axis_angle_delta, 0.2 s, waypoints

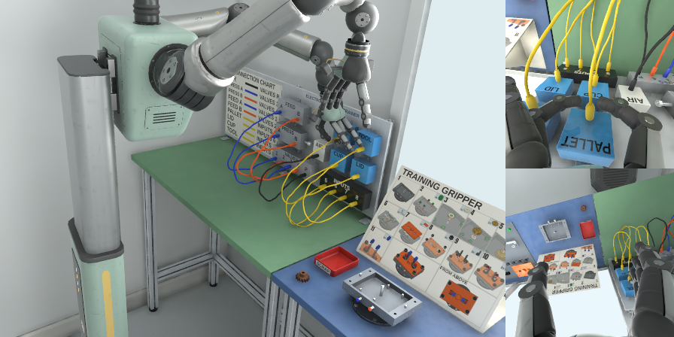R 480 -313 1336, 0 0 -100, 0 100 0, 126, tips 0 -75 145, 23 74 147, 0 74 147, -23 74 147. L 672 -47 1124, 18 -9 -98, -12 99 -12, 20, tips 0 20 129, 23 -103 129, 0 -18 131, -23 -103 129. Base. Camera -313 -1207 1707, 46 78 -42, 87 -48 6

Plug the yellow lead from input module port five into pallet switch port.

right position: -0.2 0.0 0.1; rotation: -0.47 -0.87 0.15 0.1; thumb: 0.0 0.0 0.0; index: 0.0 0.0 0.0; middle: 0.0 0.0 0.0
left position: -0.2 0.0 0.1; gripper: 1.5; thumb: 0.0 -0.2 0.0; index: 0.0 0.1 0.1; middle: 0.0 0.2 0.0; ring: 0.0 -0.1 0.0
base: 0.0 0.0 0.0
